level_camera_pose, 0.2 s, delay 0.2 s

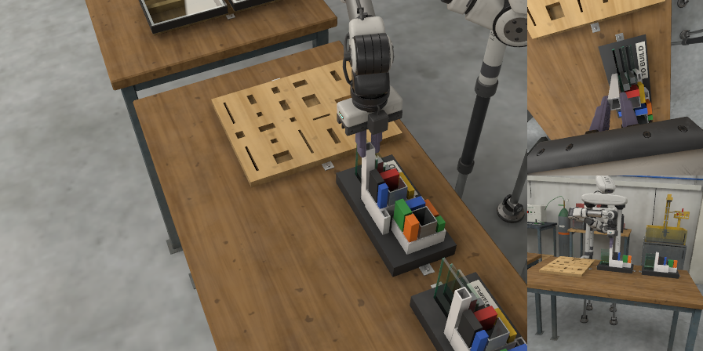R 130 897 862, 2 100 -2, 94 -1 34, 18. Base. Camera 1071, -6 74 67, 100 8 0
R532724466502600498594499534018 B500500500

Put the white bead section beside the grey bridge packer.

R533726465501600499594499534000
